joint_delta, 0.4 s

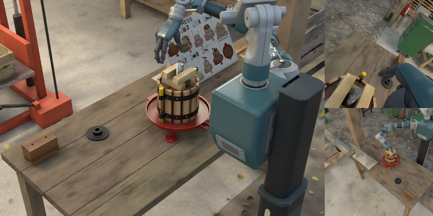R joints 85 48 -69 75 119 -93 -56, 551 -184 311, -14 2 -99, 0 100 2, 96, tips 15 -12 123, 24 106 124, 6 106 126, -10 39 70, -21 38 63. Torso joints 652. Base. Camera -572 988 1258, 57 -57 -59, -71 -71 0

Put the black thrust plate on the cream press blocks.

R499487499506480546552491t500515504i500494502m500494501r500501496l500501497 B500500500
